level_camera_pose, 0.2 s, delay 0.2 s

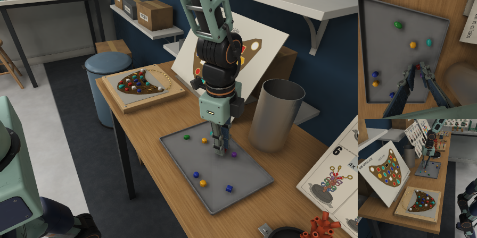R 125 457 450, 16 99 3, 57 -12 81, 17. Base. Camera 489, 1 63 77, 100 -2 0
R531614363516599503557488581017 B500500500

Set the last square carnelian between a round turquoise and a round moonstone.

R531614362515599503558489581017
